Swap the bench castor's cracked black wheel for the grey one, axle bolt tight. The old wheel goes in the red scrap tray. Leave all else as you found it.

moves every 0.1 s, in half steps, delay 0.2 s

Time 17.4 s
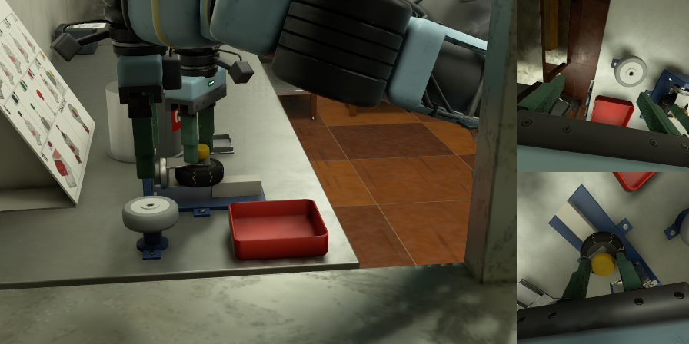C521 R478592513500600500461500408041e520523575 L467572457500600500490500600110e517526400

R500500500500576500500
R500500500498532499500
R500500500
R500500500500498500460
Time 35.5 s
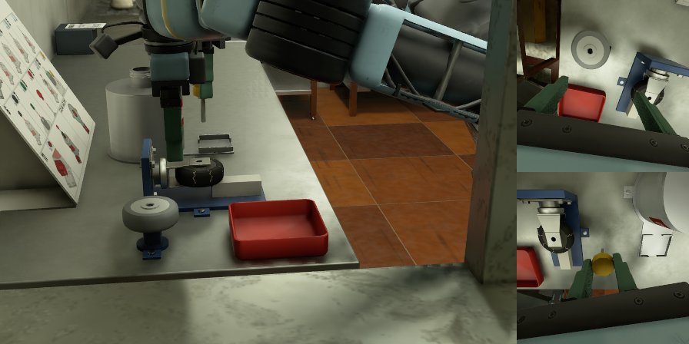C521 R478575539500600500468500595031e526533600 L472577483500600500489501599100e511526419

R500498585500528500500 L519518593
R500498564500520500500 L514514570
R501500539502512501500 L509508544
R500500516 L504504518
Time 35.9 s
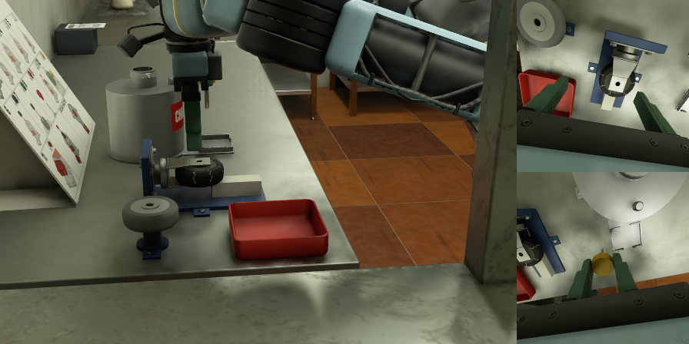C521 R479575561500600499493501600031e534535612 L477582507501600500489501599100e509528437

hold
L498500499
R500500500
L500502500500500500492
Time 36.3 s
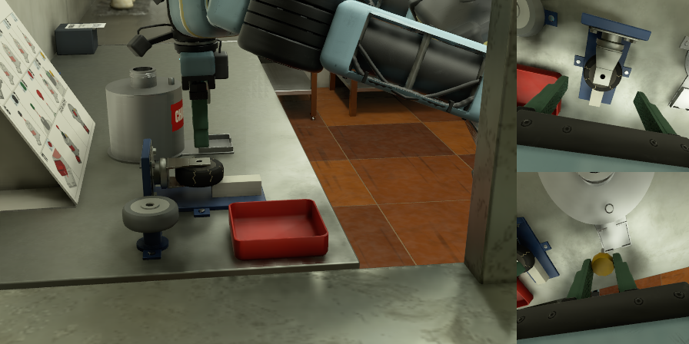C521 R479575567500600500499500600031e537535615 L478583513500600500489500599100e509529442

L500512500
L498524499
L497542498
L495556497
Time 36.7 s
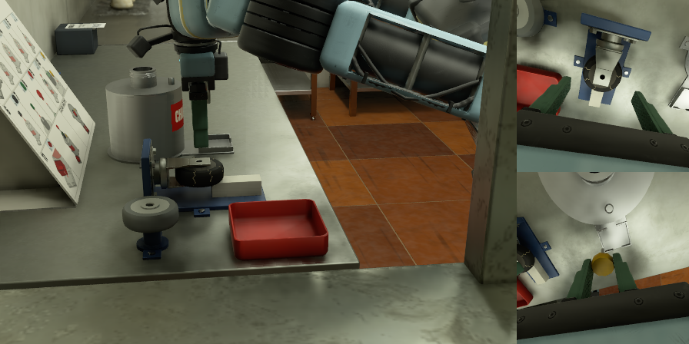C521 R479575567500600500499500600031e537535615 L478584513500600500489500599092e509529442

L497560498
L498552499
L500536500e497512501
L500522500
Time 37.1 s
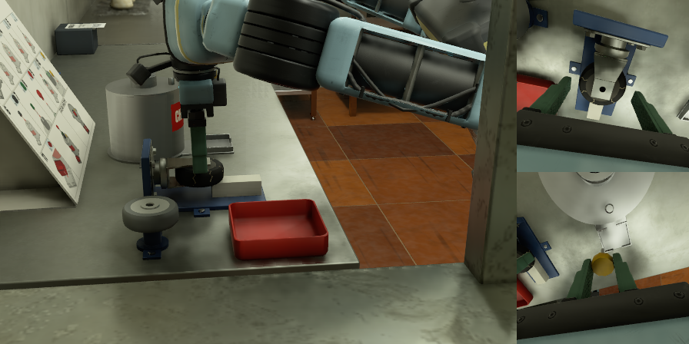C521 R479575567500600500499500600031e537536615 L477595512500600500489500599092e507535442

L500512500
hold
hold
L502498501500500500460
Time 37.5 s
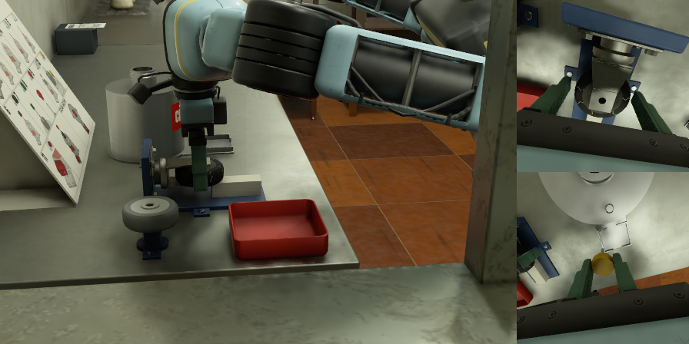C521 R479575567500600500499500600031e537535615 L477600512500600500489500599092e507537442

L502498501500500500460
L500500500500500500460
L500500500500500500460
L500500500500500500490
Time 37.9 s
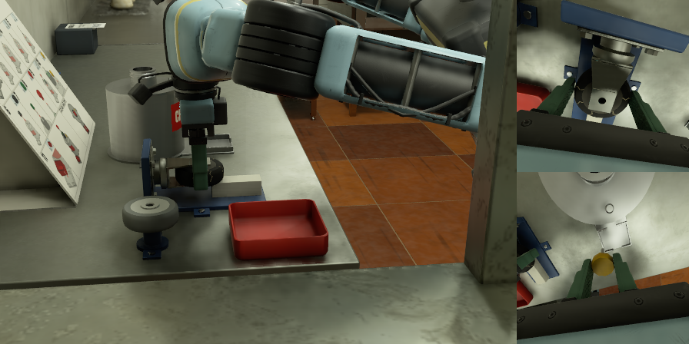C521 R479575567500600500499500600031e537535615 L477600512500600500489500599081e507537442

L507500499500500500490
L518500501500500500490
L535500504
L547500506
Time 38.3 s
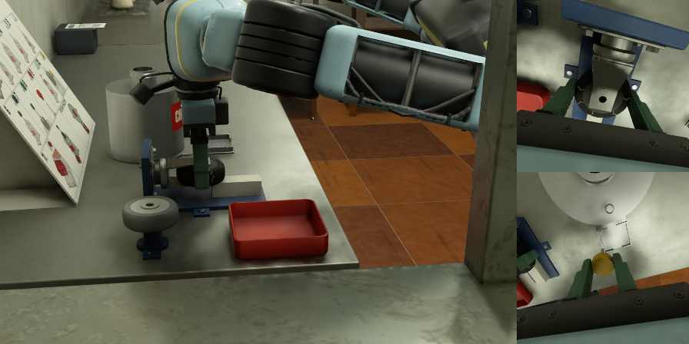C521 R479575567500600500499500600031e537535615 L478600512500600500489500599074e507537442

L556498506
L558496503
L554486489
L547478474e507472467
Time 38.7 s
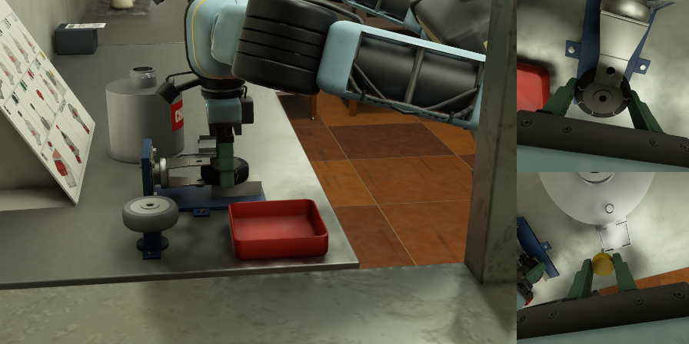C521 R479575567500600500499500600031e537535615 L488600514500600500489500599074e507535440

L537474450e508472445
L531478428e510476425
L528486410e514484407
L528498401e517494404
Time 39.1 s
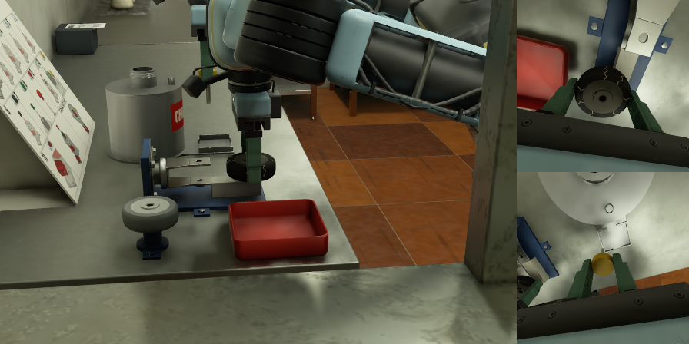C521 R479575567500600500499500600031e536536615 L498596506500600500489500599074e508530432

L525504402e522498404
L522504412e525498415
L517504434
L513502457
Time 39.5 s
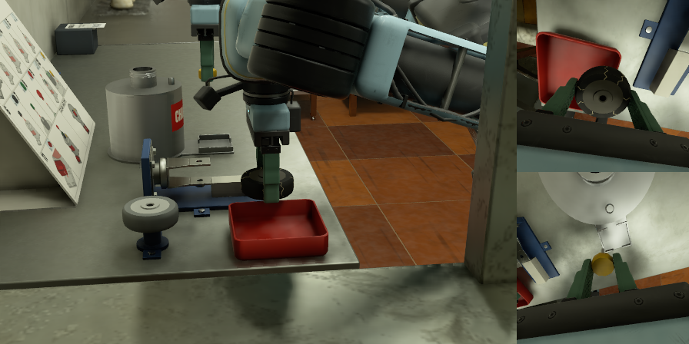C521 R479575567500600500499500600031e537536615 L503595486500600500489500599074e512528412

L505500480
hold
L500500500
hold
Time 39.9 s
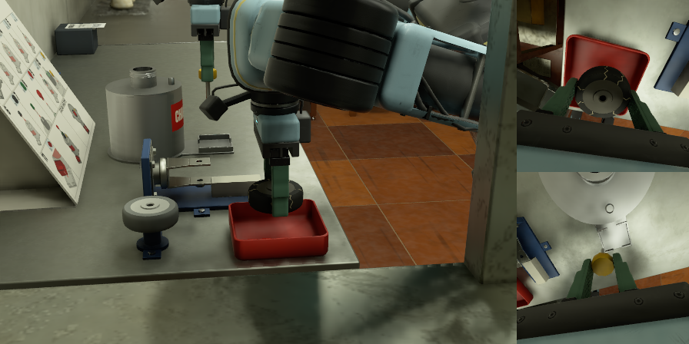C521 R479575567500600500499500600031e537536615 L506596478500600500489500599074e515528402

L500502500
L500506500
L501514498
L503526499
L504536497
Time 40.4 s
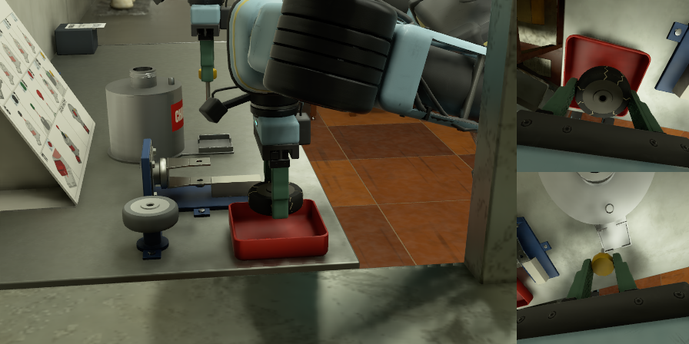C521 R479575567500600500499500600031e537536615 L506597477500600500489500599074e515529402

L503538499
L501534498
L500524500
L500516500500500500511
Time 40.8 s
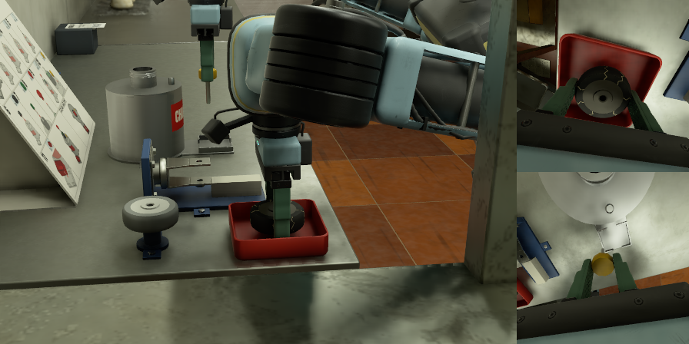C521 R479575567500600500499500600031e537536615 L506603477500600500489500599074e514532402

hold
L500502500
hold
L500498500
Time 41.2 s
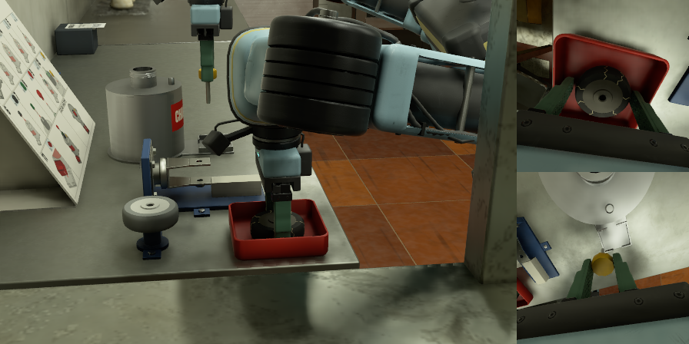C521 R479575567500600500499500600031e537536615 L506607477500600500489500599085e513535403

L500488500
L500474500e506480497
L498452499e511470497
L491436500500500500515e513468493
L473438499e510476494
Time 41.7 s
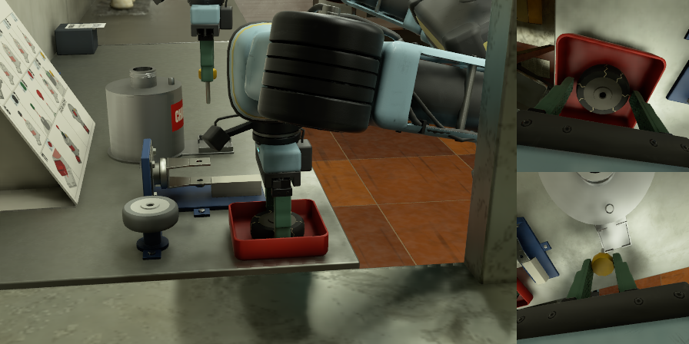C521 R479575567500600500499500600031e537535615 L506605477500600500489500599085e514533402

L452450496e505486498
L426468493e499496506
L405480493e493504512
L397488492e489508519
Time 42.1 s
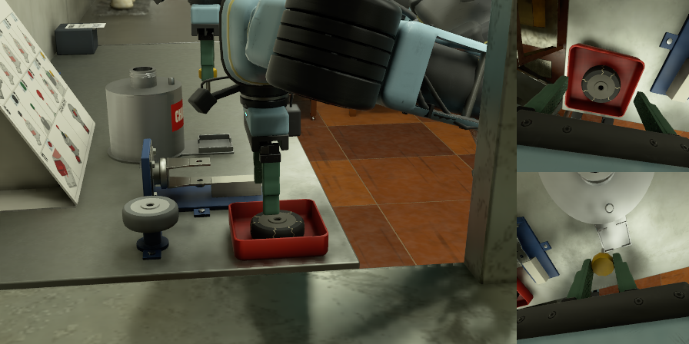C521 R479575567500600500499500600031e537535615 L501592477500600500489500599100e516528402

L397490490
L402490491
L408490492
L430492495
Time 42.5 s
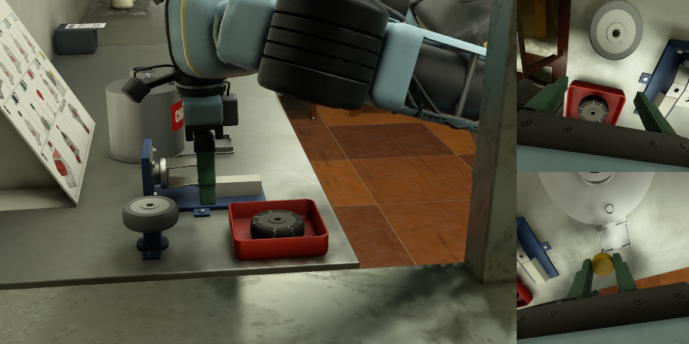C521 R479575567500600500499500600031e537536615 L480589475501600500489500599100e514529406

L455494498
L480498498
L494500499
hold
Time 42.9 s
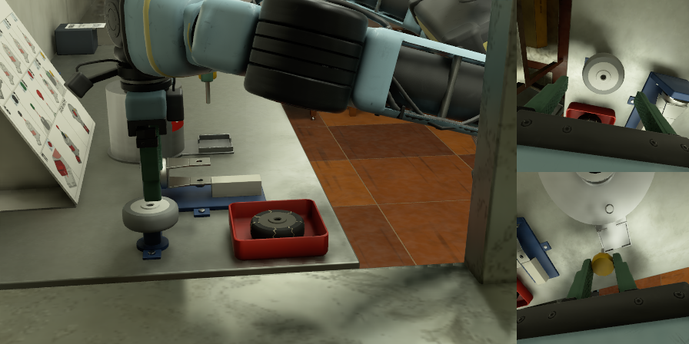C521 R479575567500600500499500600031e537536615 L464587474501600500489500599100e511532412

hold
L500510500500500500492
L500520500
L498534499
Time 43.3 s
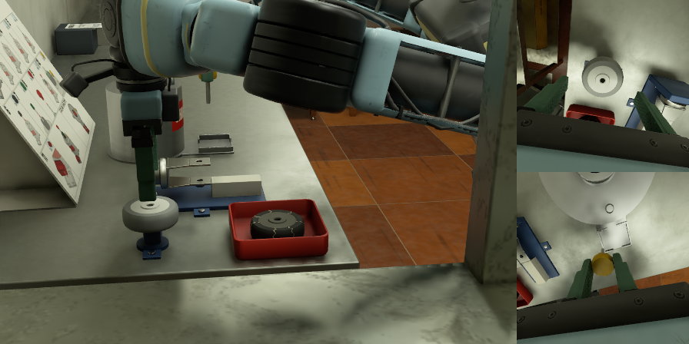C521 R479575567500600500499500600031e537536615 L464587473500600500489500599100e511532413

L498542499
L498546499e497516498
L500540500e498510499
L500530500
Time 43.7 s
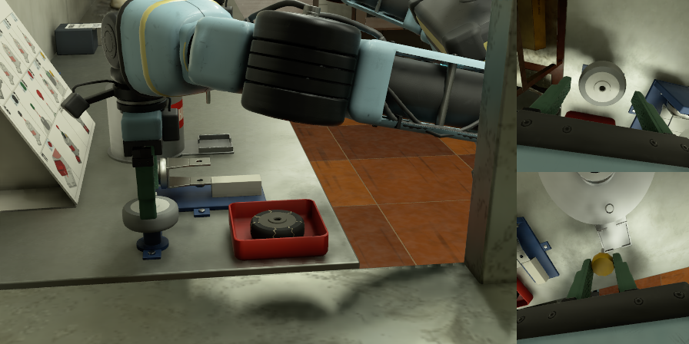C521 R479575567500600500499500600031e537536615 L463594473500600500489500599092e510535412

L500520500
L500508500
hold
hold
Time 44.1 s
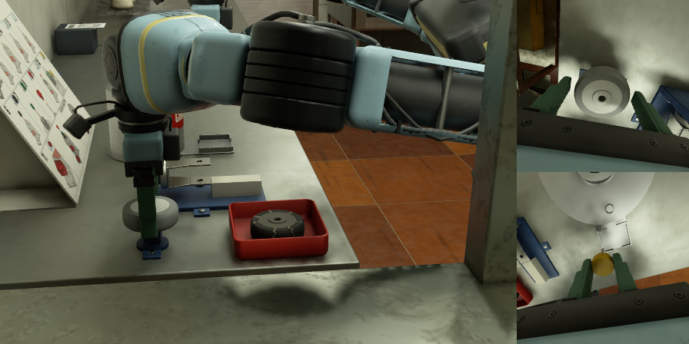C521 R479575567500600500499500600031e537536615 L463600473500600500489500599092e509537412

L500498500500500500460
L500500500500500500460
L500500500500500500460
L500500500500500500460
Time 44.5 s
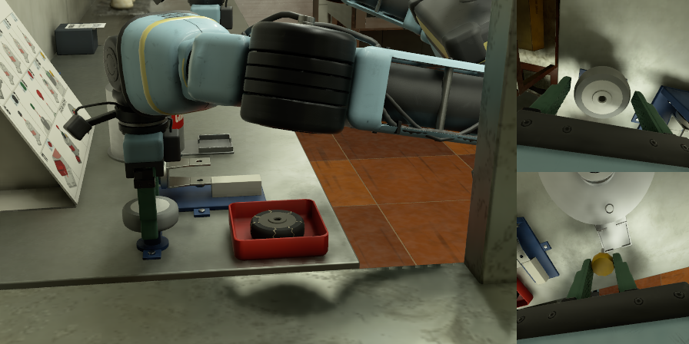C521 R479575567500600500499500600031e537536615 L463600473500600500489500599086e509537412

L500500500500500500490
L500500500500500500490
L500498500500500500490
L500490500
L500478500
L506464506
